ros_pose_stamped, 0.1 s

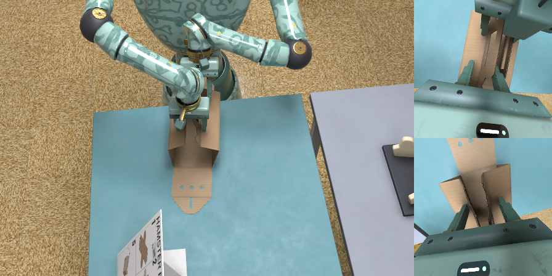R 510 17 951, 0 -1 -100, 0 -100 1, 66. L 417 42 973, 51 2 -86, 1 -100 -1, 40. Base. Camera 1419 152 2285, -55 -5 -84, -4 100 -4
right_pose: {position: {x: 0.5101, y: 0.0172, z: 0.9509}, orientation: {x: 1.000, y: 0.001, z: -0.002, w: 0.004}}
right_gripper: {position: 0.0663}
left_pose: {position: {x: 0.4175, y: 0.0421, z: 0.9733}, orientation: {x: -0.965, y: -0.004, z: -0.264, w: 0.008}}
left_gripper: {position: 0.0395}
base: {forward: 0.0000, left: 0.0000, turn_left: 0.000}

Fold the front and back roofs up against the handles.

right_pose: {position: {x: 0.5106, y: 0.0172, z: 0.9484}, orientation: {x: 1.000, y: 0.002, z: -0.002, w: 0.003}}
right_gripper: {position: 0.0263}
left_pose: {position: {x: 0.4170, y: 0.0451, z: 1.0228}, orientation: {x: -0.965, y: -0.004, z: -0.263, w: 0.009}}
left_gripper: {position: 0.0396}
base: {forward: 0.0001, left: 0.0001, turn_left: 0.000}
